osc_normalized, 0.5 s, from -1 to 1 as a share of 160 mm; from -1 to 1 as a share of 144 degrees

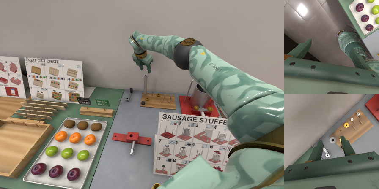R 660 -375 236, 14 -32 -94, -92 -40 0, 50. L 301 443 342, 1 0 -100, 0 -100 0, 110. Base. Camera 116 -41 625, 63 -36 -69, -49 -87 0

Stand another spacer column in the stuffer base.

[-0.007, 0.004, -0.240, 0.002, 0.003, 0.000, 0.10, 0.000, 0.000, 0.000, 0.000, 0.000, 0.000, -1.00, 0.000, 0.000, 0.000]
